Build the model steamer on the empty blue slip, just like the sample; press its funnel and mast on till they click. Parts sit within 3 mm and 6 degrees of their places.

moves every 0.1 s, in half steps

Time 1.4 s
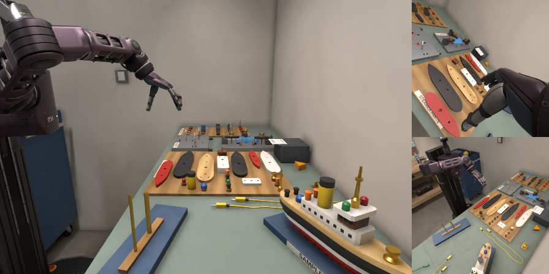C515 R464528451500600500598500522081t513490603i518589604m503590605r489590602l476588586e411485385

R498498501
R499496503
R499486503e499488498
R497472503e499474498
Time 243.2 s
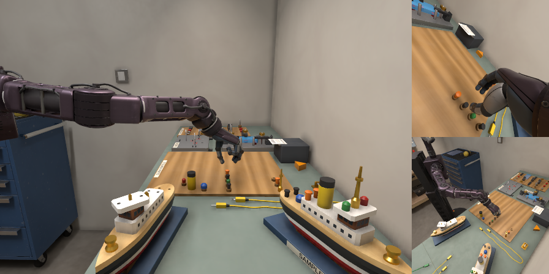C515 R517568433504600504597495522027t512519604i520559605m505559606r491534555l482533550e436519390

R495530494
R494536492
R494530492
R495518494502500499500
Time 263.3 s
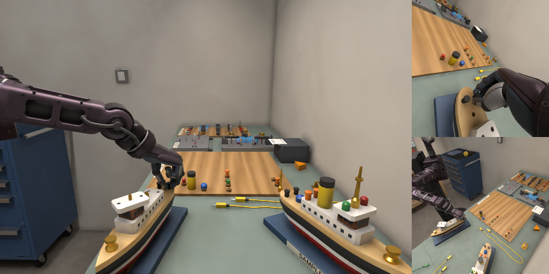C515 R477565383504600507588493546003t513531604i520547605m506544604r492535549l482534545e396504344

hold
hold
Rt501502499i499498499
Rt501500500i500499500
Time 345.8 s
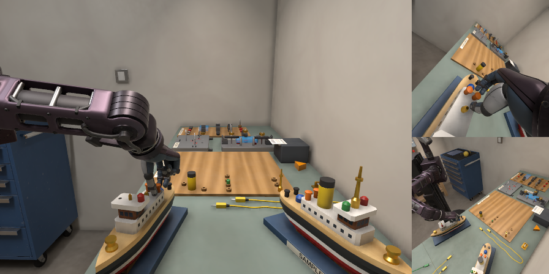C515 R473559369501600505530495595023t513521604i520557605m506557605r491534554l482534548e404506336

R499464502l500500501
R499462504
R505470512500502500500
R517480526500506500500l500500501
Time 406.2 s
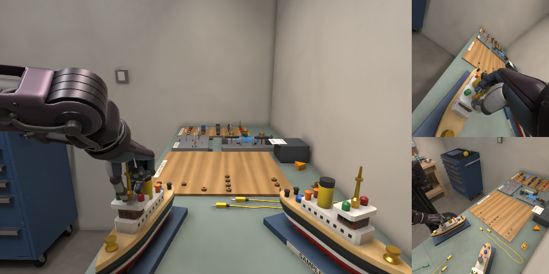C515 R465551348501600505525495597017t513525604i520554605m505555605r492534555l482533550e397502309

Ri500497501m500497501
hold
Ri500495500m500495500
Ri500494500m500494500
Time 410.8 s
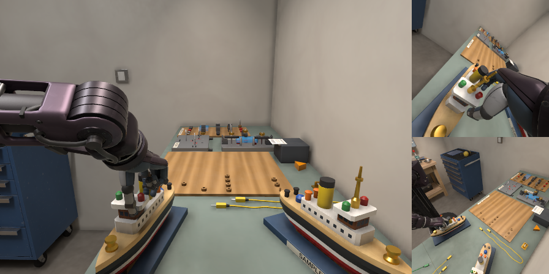C515 R470555348499600505524495597048t513509604i520569605m505569605r492534555l482533550e402508314

hold
Ri500495500m500495500
Rt500504500i500495500m500495500
Rt500504500m500495500
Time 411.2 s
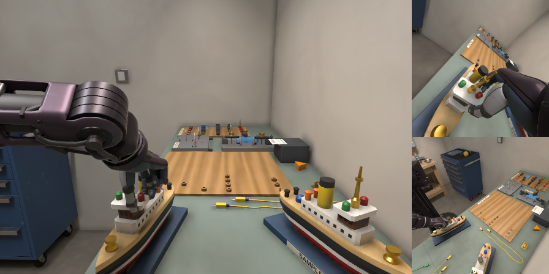C515 R470555348499600505524495597037t513514605i520564605m505563605r492534555l482533550e402508314

Rt500499500i500501500m500495500
Rm500495500
Rt500503500i500498500m500499500
Rt500509499i499495500m500499499r500500499l500500499
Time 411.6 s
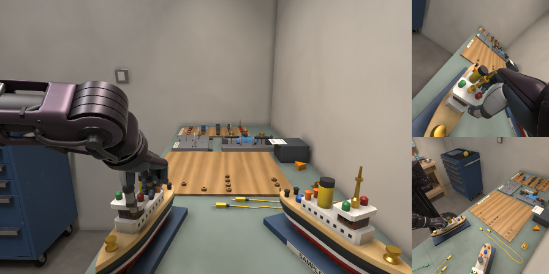C515 R470555348499600505524495597036t513513605i520564605m505560605r492534555l482533550e402508314

Rt500507499i500497500m500500499r500500498l500500498
Rm500498499
Ri500497499r500500497l500500498
Rt501505499i499496499l500500498
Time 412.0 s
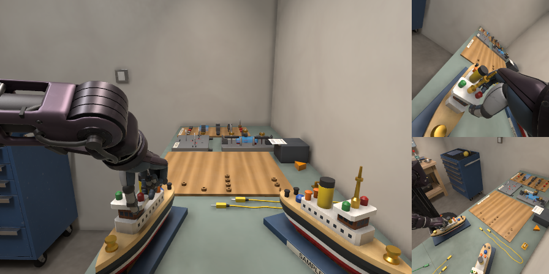C515 R470555348499600505524495597035t512515604i520564605m505561605r492534552l482533548e402508314

R498498499
Rt501506500r500501498l500501498
hold
hold
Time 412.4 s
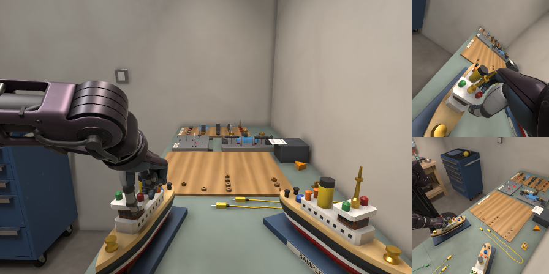C515 R470555347499600505524495597034t513515605i520564605m505561605r492535550l482534545e402508314

Rt500507499i500496500m500497500
hold
Rr500501499
Rm500497499
Ri499495499l500500499
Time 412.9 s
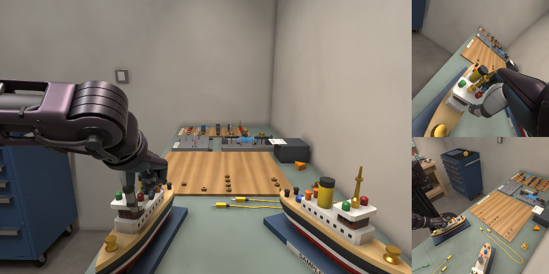C515 R470555347499600505524495597034t513515605i520564606m505560605r492535550l482534545e402508314

hold
hold
R496500499500504500500t500507499
R496500499500508500500t500508499r500500499
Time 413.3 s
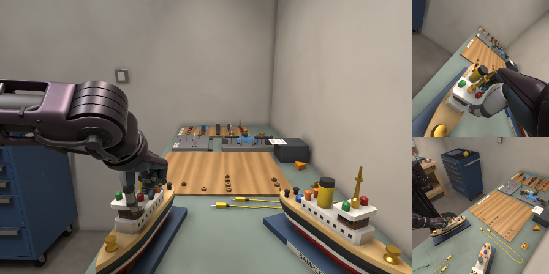C515 R470555347499600505525495597034t513515605i520564605m505560605r492536549l482534544e402507314

R496498499500510500500m500497499
R496498499500510500500
R496500499500510500500
R496498499500508500500
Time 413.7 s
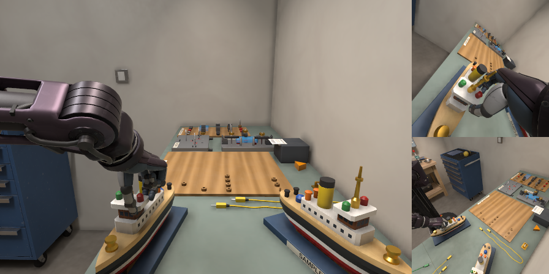C515 R470555347500600505532495595034t513516605i520564605m505561605r492535548l482534544e400505312

hold
R498498501500502500500
hold
hold
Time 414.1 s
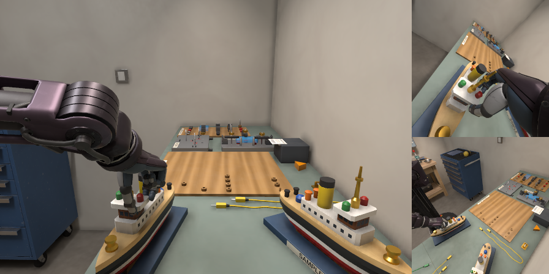C515 R470555347500600506534495594034t512516605i520564605m505561605r492535548l482534544e400505311

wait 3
Rt500504500i500497500m500498500
Rt500499500i500499500m500499500
Rt500498500i500502500m500502500
Rt500496500i500504500m500504500
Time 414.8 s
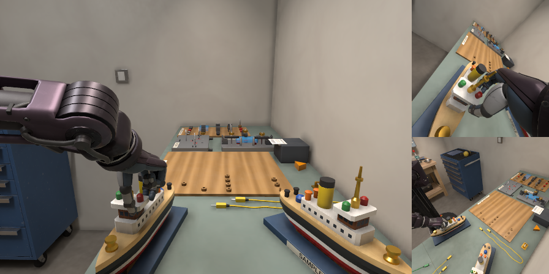C515 R470555347500600506534495594036t512514605i520565605m505561605r492535548l482534544e400505311

Rt500492500i500509500m500511500r500500502l500500501
Rt500493500i500507500r500500503l501498502
R498500501t500496500i500503500m500506500l501498503
Ri500499500r499500503
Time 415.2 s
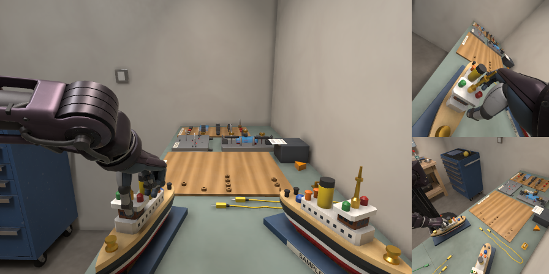C515 R470555347500600506534495594052t512507605i520572605m505571605r492535551l482533546e400505311

R498492501
R498480501l500500502
R498468501r500500502
R497462503
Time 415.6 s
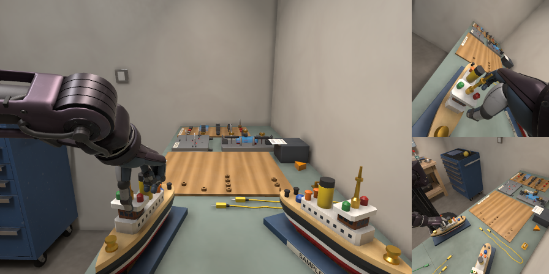C515 R470552347500600506534495594051t512507605i520571605m505571605r491535553l482532549e399504311

R499462502500506500500l500500501
R499462502500512500500r500499501
R498456501500520500500l500501501
R497444503500526500500
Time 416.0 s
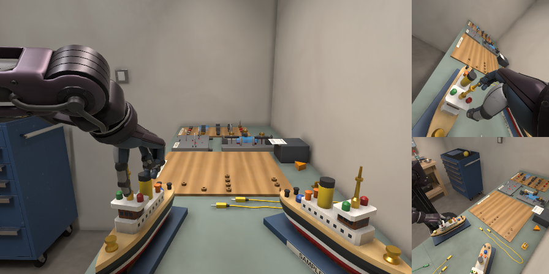C515 R470544347500600505541495591051t512507605i520571605m505571605r491535555l482532550e398501310

R497436503500532500500
R498436501500532500500e478460489
R492444498500530500500
R486458492498526499500
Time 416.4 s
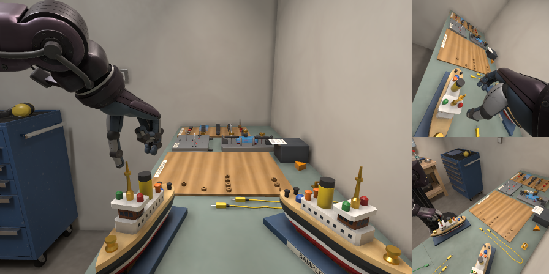C515 R470532346501600505559495580051t512507605i520571605m505571605r491534555l482533550e393493307

R471470477498522499500
R453482459498520501500
R438488447495522503500
R432490441495524503500
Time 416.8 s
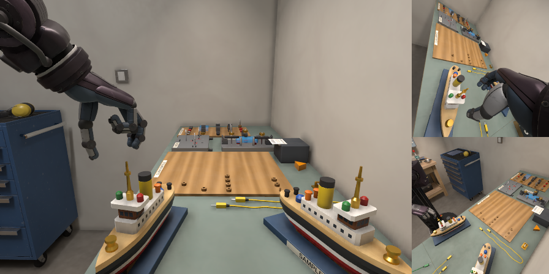C515 R462528339501600503571497570051t512507605i520571605m505571605r491534555l482533550e382485301

R438490447495520503500
R453492461497514503500e450474486
R473496478497508503500
R488500492
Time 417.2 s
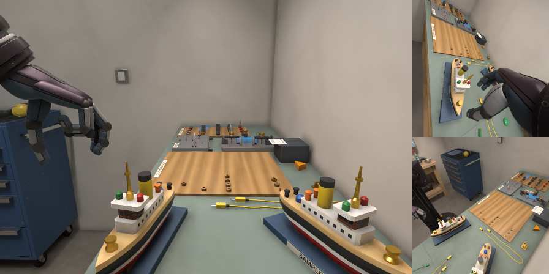C515 R452526330500600500579500562051t512507605i520571605m505571605r491534555l482533550e371479297

hold
R499500502500500500500
hold
hold
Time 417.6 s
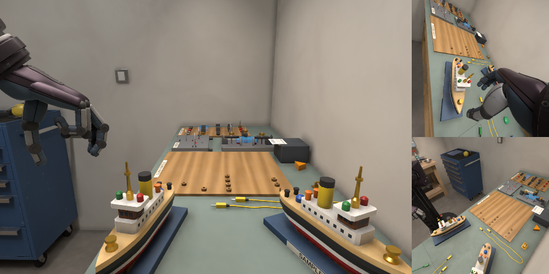C515 R452526330500600500579500562051t512507605i520571605m505571605r491534555l482533550e370479297

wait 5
R501498504
hold
hold
hold
hold
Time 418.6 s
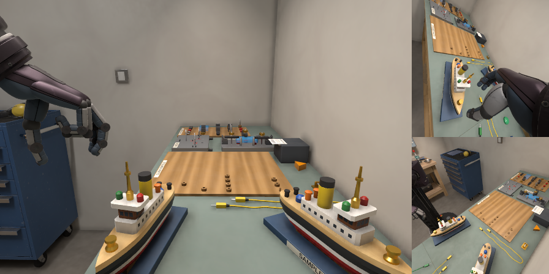C515 R452526330500600500579500562051t512507605i520571605m505571605r491534555l482533550e371479297

hold
hold
hold
hold
